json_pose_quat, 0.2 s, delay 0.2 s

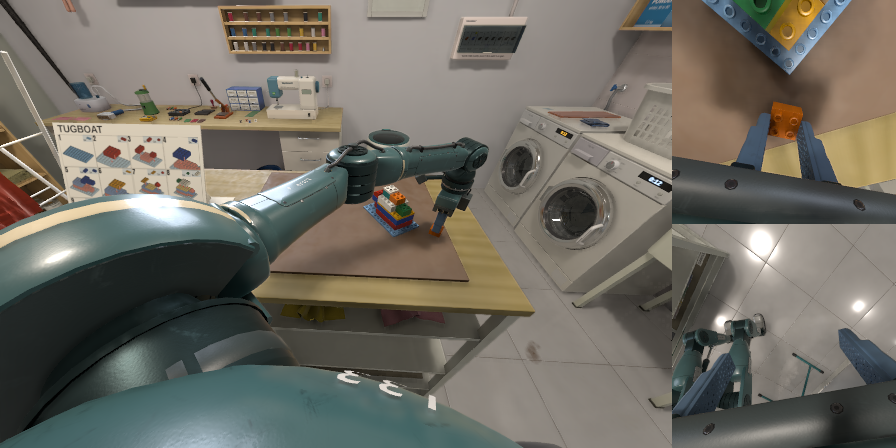R 301 -413 229, 0 0 -100, 0 -100 0, 110. L 635 190 40, -1 0 -100, 99 16 -1, 30. Base. Head 45 41. Camera 89 59 462, 53 53 -66, 71 -71 0
{"right": {"position": [0.301, -0.413, 0.229], "rotation": [0.000, -1.000, 0.000, 0.000], "gripper": 0.110}, "left": {"position": [0.635, 0.190, 0.040], "rotation": [0.005, -0.650, -0.760, 0.002], "gripper": 0.030}, "base": [0.000, 0.000, 0.000], "head": [0.784, 0.719]}

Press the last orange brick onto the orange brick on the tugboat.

{"left": {"position": [0.635, 0.190, 0.046], "rotation": [0.006, -0.652, -0.758, 0.002], "gripper": 0.000}}
